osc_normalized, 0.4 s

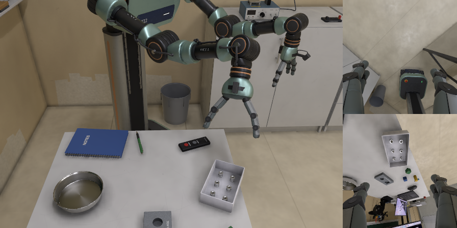R 739 -301 942, 25 -49 -83, 94 33 9, 126, tips 0 -75 146, 12 74 147, -12 74 147. L 656 238 867, 0 0 -100, 0 -100 0, 126, tips 0 75 145, 12 -74 147, -12 -74 147. Camera 1081 -928 1488, -55 60 -58, 73 68 0

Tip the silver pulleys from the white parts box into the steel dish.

[-0.006, 0.001, -0.234, 0.000, 0.000, 0.000, -1.00, 0.000, 0.000, 0.000, 0.000, 0.000, 0.000, 0.000, 0.000, 0.000, 0.001, -0.002, -0.230, 0.000, 0.000, 0.000, -1.00, 0.000, 0.000, 0.000, 0.000, 0.000, 0.000, 0.000, 0.000, 0.000]
